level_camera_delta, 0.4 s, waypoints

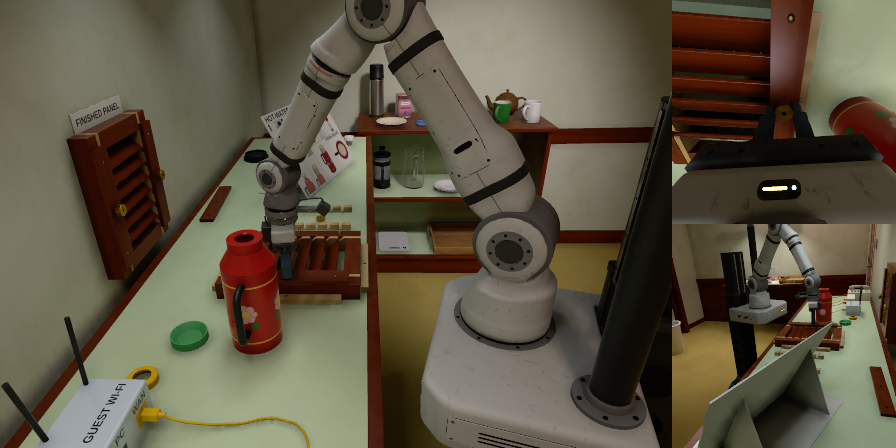R -125 535 863, 0 100 0, 10 0 -100, 25. Base. Camera 1401, -1 44 90, 100 3 0

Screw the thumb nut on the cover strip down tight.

R500498500500602500475 B500500500
